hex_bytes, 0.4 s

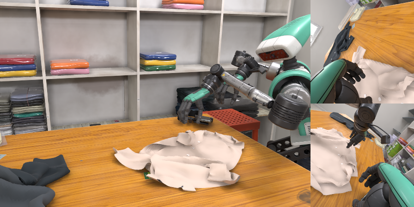R 341 334 1240, -17 97 -15, -92 -21 -34, 40, tips 15 19 125, 21 74 126, -1 74 128, -13 75 121, -27 77 109. L 151 367 1061, -3 98 -20, 99 6 16, 44, tips 15 -17 125, 21 -76 125, 4 -76 125, -12 -77 121, -27 -79 109. Camera 484, 0 27 96, 100 -1 0

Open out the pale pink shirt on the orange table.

80080080080080080094C80080080080080080080080080080080080080080080081C80089C952807B308A4800800800800800800800800800800800800800800800
